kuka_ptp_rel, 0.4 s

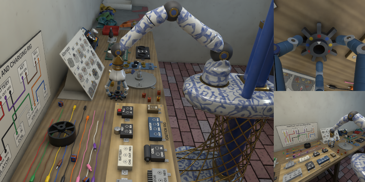R joints 2 49 5 86 -6 45 -80, 593 10 30, 0 0 -100, 9 100 0, 75, tips 0 -46 146, 39 23 147, -39 23 147. Torso joints 583. Base. Camera 532 1170 743, -4 -86 -52, -100 1 5

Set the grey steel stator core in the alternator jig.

PTP_REL {A1 -0.04, A2 0.90, A3 -0.04, A4 -0.19, A5 -0.11, A6 -0.70, A7 0.08}
GRIP(75.3)
